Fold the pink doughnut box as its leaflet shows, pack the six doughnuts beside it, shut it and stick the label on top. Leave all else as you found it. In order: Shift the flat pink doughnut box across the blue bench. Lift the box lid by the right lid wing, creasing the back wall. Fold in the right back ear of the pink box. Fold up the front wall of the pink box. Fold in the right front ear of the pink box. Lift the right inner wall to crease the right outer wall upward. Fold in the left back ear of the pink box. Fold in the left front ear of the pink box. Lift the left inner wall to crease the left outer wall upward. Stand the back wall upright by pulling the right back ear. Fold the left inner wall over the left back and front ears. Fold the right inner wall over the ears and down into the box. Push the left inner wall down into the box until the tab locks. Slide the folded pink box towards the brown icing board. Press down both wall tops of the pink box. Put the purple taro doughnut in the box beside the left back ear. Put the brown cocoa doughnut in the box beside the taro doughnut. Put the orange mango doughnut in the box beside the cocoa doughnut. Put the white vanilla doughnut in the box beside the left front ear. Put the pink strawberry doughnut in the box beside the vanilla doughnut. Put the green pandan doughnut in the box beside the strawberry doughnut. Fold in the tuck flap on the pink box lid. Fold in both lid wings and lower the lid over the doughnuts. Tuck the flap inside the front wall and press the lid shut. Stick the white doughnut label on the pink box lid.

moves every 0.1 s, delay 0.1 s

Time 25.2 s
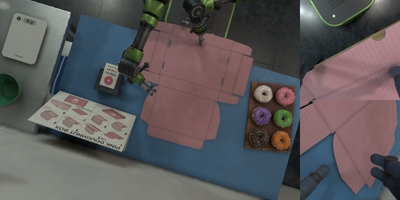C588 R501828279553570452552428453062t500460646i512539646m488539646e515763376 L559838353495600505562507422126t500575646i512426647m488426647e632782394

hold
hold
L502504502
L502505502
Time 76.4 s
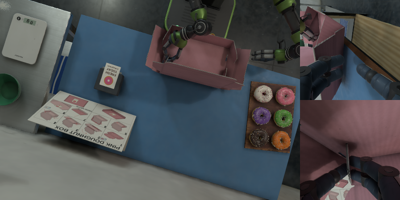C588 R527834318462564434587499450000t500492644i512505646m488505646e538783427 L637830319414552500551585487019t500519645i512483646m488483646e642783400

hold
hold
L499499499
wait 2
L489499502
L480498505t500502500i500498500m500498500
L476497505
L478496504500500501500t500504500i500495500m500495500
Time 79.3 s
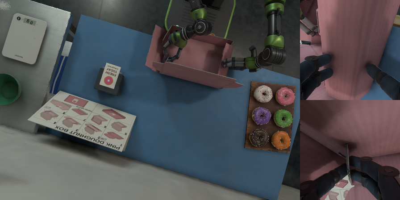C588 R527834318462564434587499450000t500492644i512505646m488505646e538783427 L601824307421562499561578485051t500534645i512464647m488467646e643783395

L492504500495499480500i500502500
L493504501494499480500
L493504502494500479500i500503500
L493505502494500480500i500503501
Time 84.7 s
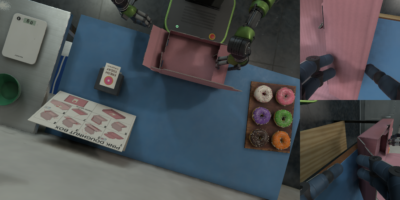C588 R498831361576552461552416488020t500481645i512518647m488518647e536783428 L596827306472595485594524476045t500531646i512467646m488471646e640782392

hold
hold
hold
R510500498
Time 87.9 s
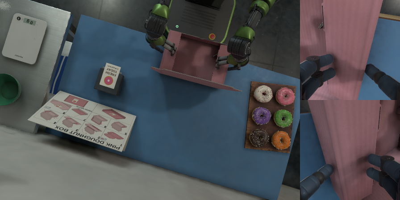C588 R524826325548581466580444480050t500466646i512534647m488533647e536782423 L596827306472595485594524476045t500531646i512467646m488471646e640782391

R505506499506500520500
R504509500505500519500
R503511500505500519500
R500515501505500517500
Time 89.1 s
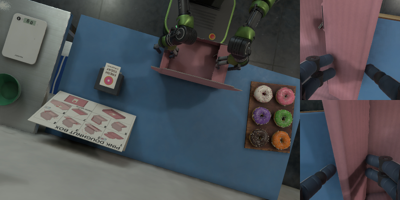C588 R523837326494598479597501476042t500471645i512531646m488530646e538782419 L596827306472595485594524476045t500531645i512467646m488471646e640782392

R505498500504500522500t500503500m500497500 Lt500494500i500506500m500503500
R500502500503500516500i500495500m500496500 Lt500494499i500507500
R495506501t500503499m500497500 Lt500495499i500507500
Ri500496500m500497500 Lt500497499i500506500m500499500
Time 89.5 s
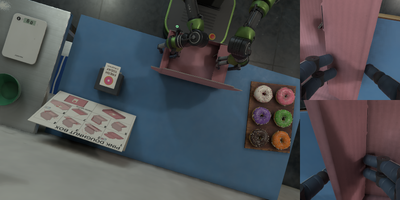C588 R525836325473595482594523476037t500474645i512528645m488527646e540782415 L596827306472595485594524476043t500530645i512466646m488473646e640782392

R495505501t500503500i500496500 Lt500499500i500505500m500498500
Rm500498500
Ri500496501m500498500 Lt500499500i500504501m500498500
R495503502499500496500t500502500i500496501m500498500 Lt500499500
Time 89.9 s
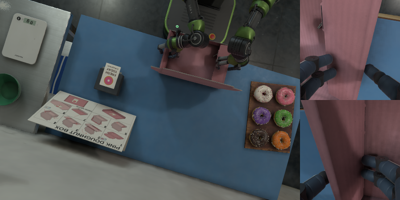C588 R524837325469594483593527477030t500477644i512525645m488523646e540781414 L596827306472595485594524476044t500530645i512466646m488472646e640782391

R494503502498500491500i500496501m500498500 Li500505501
R494503502496501486500i500496501m500498500 Lt500498500
R494503502496501484500t500501500i500495500 Li500506501m500501500
R494502502495501483500t500501500m500498500
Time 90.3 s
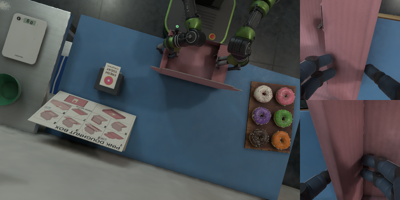C588 R523837325480596481596516476027t500479644i512524646m488522646e539782416 L596827306472595485594524476045t500530645i512466646m488471646e640782391

R494502502495500482500t500501500
R495501502494500481500
R495500502494500480500t500501500i500494500m500496500 Li500505500
R495500502494500479500t500502499i500494499m500496499 Lt500499500i500504500m500499500
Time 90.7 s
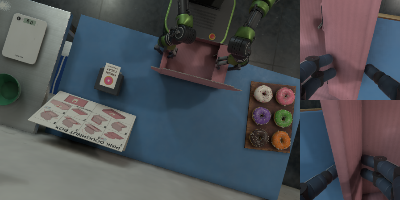C588 R523838325500597475597493475027t500480644i512524646m488523646e538782420 L596827306472595485594524476044t500530645i512466646m488472646e640782392

R495500502494500479500t500503499i500493499m500494499
R495500502494500479500t500504499i500492498m500494498
R495499502494500479500t500504499i500492498m500493498
R495499502494500478500t500505499i500492498m500492498 Lt500498500i500505501
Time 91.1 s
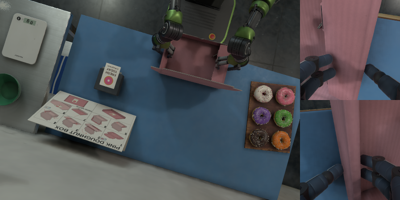C588 R522838325524592469592469477022t500482643i512522647m488521646e537783424 L596827306472595485594524476045t500530645i512466645m488471646e640782392

R496500502494500479500t500506499i500492498m500492498 Lm500501500
R497500502496501485500t500507498i500492497m500491497
Rt500508498i500491497m500489497
R499499501499500497500t500508497i500490497m500488496
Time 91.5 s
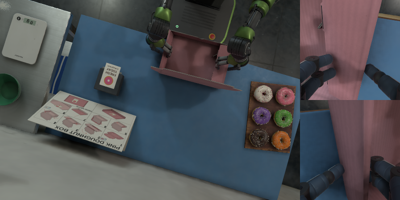C588 R522838325542583464583449479020t500483643i512520646m488521647e536783425 L596827306472595485594524476044t500530646i512466646m488472646e640782391

R500499501t500509497i500489497 Lm500499500
Rm500487496 Lt500499500i500504501
Rt500510497i500488496m500486495
Lm500499500
Rt500512496i500487496m500485495
hold
Rt500513495i500486495m500484494
Rt500514494i500485494
Rt500515494m500483493
R500500501501500503500 Lm500501500
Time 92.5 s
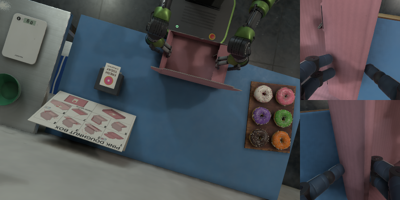C588 R522838325543583464583448479019t500484643i512519647m488520647e536783425 L596827306472595485594524476045t500531646i512466646m488471646e640782392

R501500501502500509500t500516493i500484493m500481492
R501501501504500514500
R501502501505501517500t500517492i500482493m500481492
R501503501506501518500
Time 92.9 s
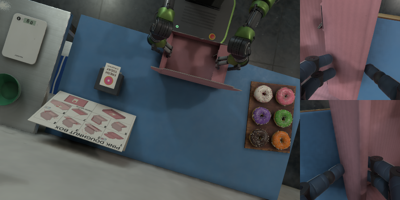C588 R522838325534588466588457478018t500484643i512519646m488519646e536783425 L596827306472595485594524476045t500531646i512466646m488471646e640782392

R501504501506500519500t500519491m500481492
R501506501505500519500 Lm500499500
R500509501505500518500t500521490i500481493
R499511501504500514500
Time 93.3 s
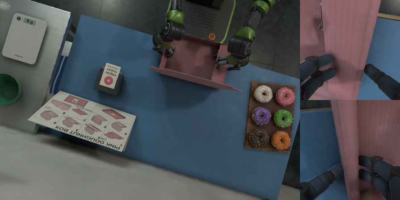C588 R522838325515594471594477476017t500484643i512518645m488517644e537782423 L596827306472595485594524476045t500530646i512465646m488471646e640782391

R498511502503500509500t500523489i500480494m500481494
hold
R497511502
hold
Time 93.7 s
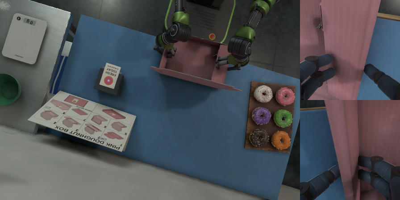C588 R523838325507596472596486476017t500483644i512518644m488517643e537782422 L597827306472595485594524476045t500530646i512465646m488471646e640782391

hold
R498507502t500513495i500490498m500490498
R500505502t500501500i500499500m500499500
R500504501t500499500i500501500m500501500
R500504501502500502500
R500503501502500507500
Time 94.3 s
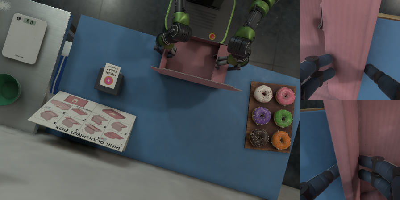C588 R523838325506596473596487475021t500481644i512520644m488519644e537782422 L596827306472595485594524476045t500530646i512466646m488471646e640782391

R501502501504500512500
R502501500504500515500i500498500m500498500
R502500500505500516500i500497500
R501500500505500517500m500497500
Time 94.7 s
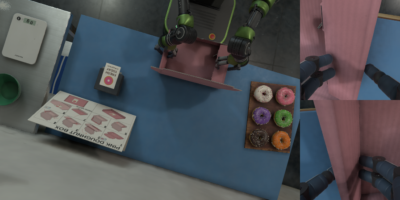C588 R523838325494597476597500475022t500481644i512521644m488519644e538782420 L596827306472595485594524476045t500531646i512466646m488471646e640782391

R501500500505500517500t500502499i500496500
R501501501505500517500
R501501501505500516500i500495500
R500501501503500512500t500503499
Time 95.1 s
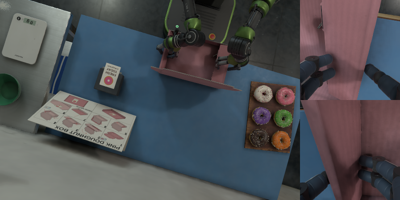C588 R523837325475595481595520476023t500480644i512521644m488518644e539782416 L596827306472595485594524476045t500531646i512466646m488471646e640782391

Ri500494499m500497499 Lm500501500
Rt500505498i500494499
Rt500504499i500499501m500501501
Rt500514495i500492499m500493499
R497502502t500523490i500484496m500485496
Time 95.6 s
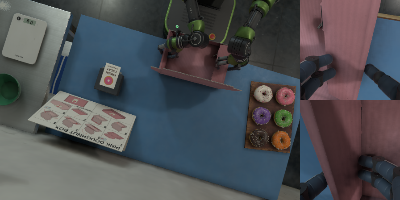C588 R524837325468593483593527476023t500479645i512521644m488519644e540781414 L596827306472595485594524476045t500530646i512466646m488471646e640782392

Rt500526487i500481494m500482494 Lm500499500
R497503502501500501500i500481494
Rt500524488m500482493
R499502501
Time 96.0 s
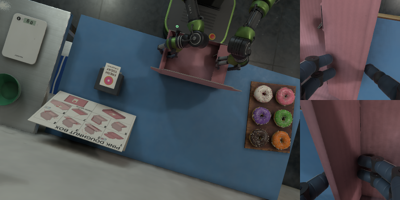C588 R523837325469593483593527476018t500483643i512518644m488517644e540782414 L596827306472595485594524476045t500531646i512466646m488471646e640782392

Rm500485494
R501501501500500500500t500522489i500484494m500485494
R501500501499500495500 Lm500501500
R500500501497500490500t500522490m500486495 Lt500498499
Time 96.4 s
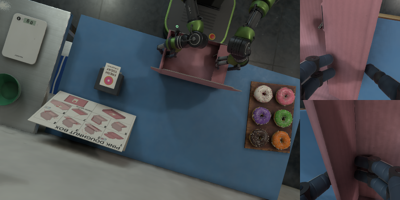C588 R522838325468593484593528476010t500486642i512514644m488512643e540781414 L596827306472595485594524476045t500531646i512466646m488471646e640782392

R500500501496500486500i500487495 Li500504501
R500500501495500484500m500488495
R500501501495499482500t500518492 Lt500496500i500505501m500501500
R500501501495500481500t500516493i500489495 Lt500495499
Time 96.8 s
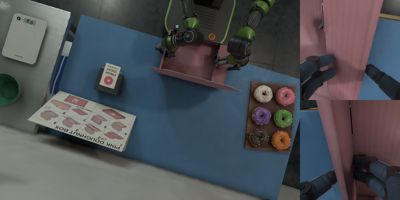C588 R522838326478596481595517475004t500489641i512511643m488510643e539782417 L596827306472595485594524476045t500531645i512467646m488471646e640782392

R500501501495500479500t500515494i500490496m500488495 Li500506500m500502500
R500501501494500479500t500513495i500491496m500489495 Li500505500m500501500
R500501501494500478500t500512496 Lt500497500
R500501501494500478500t500510497i500492497 Lm500499500
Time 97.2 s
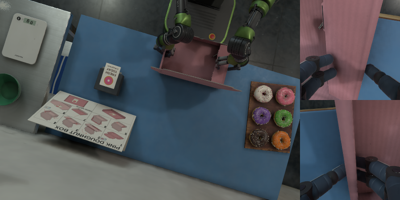C588 R522838326500597476597494475004t500490641i512511644m488511644e537782421 L596827306472595485594524476044t500531645i512467646m488472646e640782392

R500502500494500478500t500509498i500493497 Li500504501
R500502500494500478500t500508498m500489494 Lt500498500
R501502500493500478500t500507499 Lm500499500
R501501500493500479500t500509497i500491495m500485492
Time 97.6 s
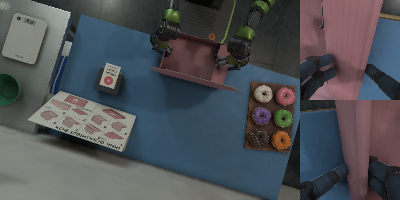C588 R521838326526591469591466476004t500491641i512511644m488512645e537782424 L596827306472595485594524476045t500531646i512467645m488472646e640782392

R502501500495500485500t500513495i500486493m500481490
Rm500479489
R503500500499500496500t500513495i500485492m500478488
hold
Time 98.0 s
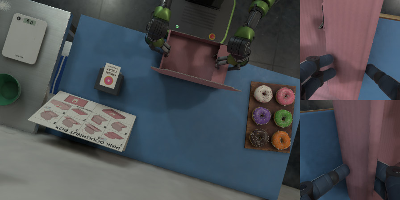C588 R521838326542583464583449479004t500492641i512512645m488514646e536783425 L596827306472595485594524476045t500531646i512467645m488471646e640782392

hold
hold
R504501499501500504500
R505502499503500510500t500512496m500477487
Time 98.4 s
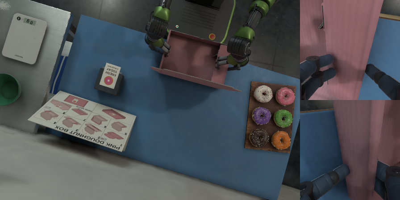C588 R521838326542583464583449479004t500492640i512512645m488514646e536783425 L596827306472595485594524476045t500531646i512467645m488471646e640782392

R505502499504500515500
R505503499505501517500
R505504499505501518500
R505506499505500518500
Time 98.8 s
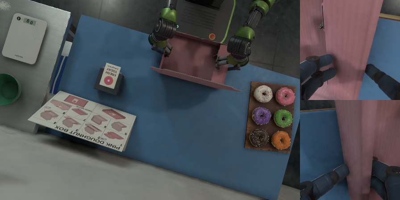C588 R521838326526591468591466477003t500491641i512511644m488512645e537782424 L596827306472595485594524476045t500531646i512467646m488471646e640782391

R505508499505500517500
R504510499504500515500
R503511500503500510500t500518491i500488495m500486494
hold
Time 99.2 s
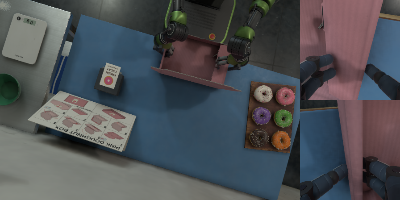C588 R521838326508596472596485475003t500491641i512511643m488511644e537782423 L596827306472595485594524476045t500531646i512467646m488471646e640782391

hold
hold
R503510500501500500500 L502504501502500504500
L503503500504500510500
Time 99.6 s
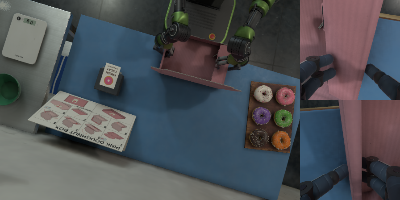C588 R521838326505596473596488475003t500492640i512512643m488512644e537782422 L596827306472595485594524476045t500531646i512467646m488471646e639782391

L503501500505500515500t500499499i500503500m500499500
L503499499505501517500t500501499i500501500m500497500
L503498499505501518500t500503500i500499500m500496500
L503497498505501517500
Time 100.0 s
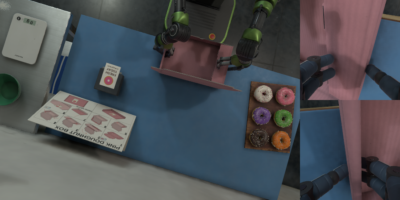C588 R521838326505596473596488475003t500492640i512511643m488512644e537782422 L597827306456589490589540477047t500533645i512468646m488470646e641782393

L502498499503500513500
L501499499501500506500
L499502500499500496500
L497504501497500488500
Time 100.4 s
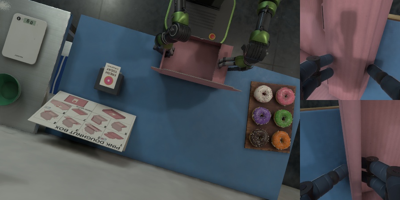C588 R521838326505596473596488475003t500492640i512511643m488512644e537782422 L597826306445583492582553478050t500535645i512467646m488468646e642783394

L496506501496500483500
L495507501495500482500
L496509500495500482500i500500501
L498511500495500483500
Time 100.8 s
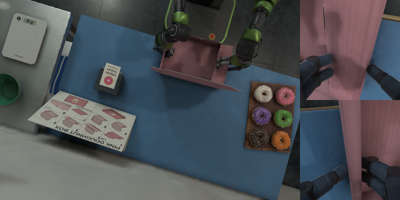C588 R521838326505596473596488475003t500492640i512511643m488512644e537782422 L596828306461591489590536476050t500535645i512467646m488468646e641782393

L501516499496500485500i500501501
L504519499496500487500
L507521498497500489500
L508521498497500489500i500501500
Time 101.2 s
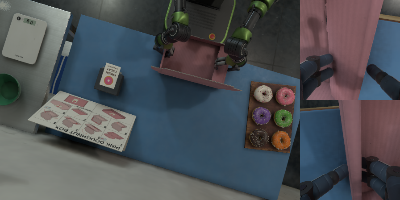C588 R521838326505596473596488475003t500492640i512512643m488512644e537782422 L597833306477596484595518475051t500534645i512466647m488468646e639782391

L506516498496500487500t500496499i500504499m500502500
L503510499495500484500t500494499i500505499m500504500
L499503500493500481500
L497500501492500479500
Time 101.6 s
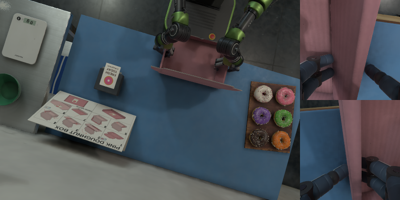C588 R521838326505596473596488475003t500492640i512512643m488512644e537782422 L599837306492598480597502475044t500530645i512468646m488469646e638782390

L495498501492500479500t500496500i500505500m500504500
L495498501492500480500i500505500
L499502499494500485500t500497500i500505500m500504500
L503506497t500497499i500505500m500503499
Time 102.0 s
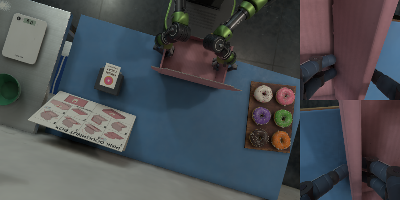C588 R521838326505596473596488475003t500492640i512512643m488512644e537782422 L597836306515595471594477476037t500526645i512471646m488473646e633782387

Li500505500m500503499
L505505497t500497500m500503500
Lt500498500i500504501
L505505498501500500500
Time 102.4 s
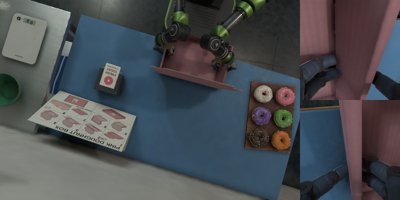C588 R521838326505596473596488475003t500492640i512512643m488512644e537782422 L598837305519593469593473476032t500524644i512473645m488476646e632781386

L505505498502500505500i500505501m500503500
L505505498503500510500t500498500
L506504498504500514500
L506504498504500515500
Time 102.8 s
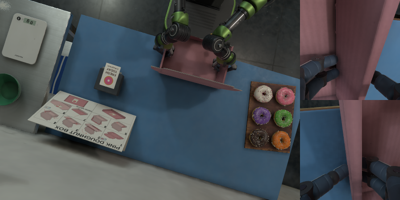C588 R521838326505596473596488475003t500492640i512512643m488512644e537782422 L598837305514595471594478475030t500523644i512474646m488477646e633781387

L506503498505500517500
L505503498505500518500
L505502498505500520500m500502499
L504501498506500521500t500498500i500506499m500504499
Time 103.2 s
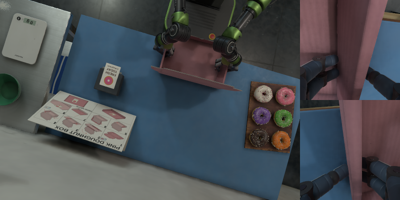C588 R521838325505596473596488475003t500492640i512512643m488512644e537782422 L599838305496597476597498474029t500521644i512475646m488477646e637782390

L504500498505499518500
L503499499503499512500t500497500i500507499m500505499
Lt500496499i500507499m500506499
Lt500496498i500508498m500507498
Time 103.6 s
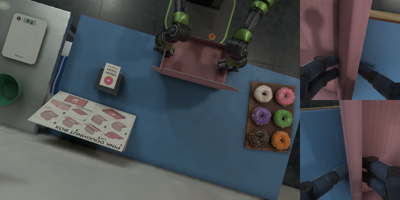C588 R521838325505596473596488475003t500492640i512512643m488512644e537782422 L599838305475595482595520475026t500520644i512476647m488477646e641782393

Lt500494498i500509498m500508498
R500500500500500500500 L500500500500500500500t500494498m500508498
Lt500493498i500508498m500508498
Lt500492498i500508498m500508498
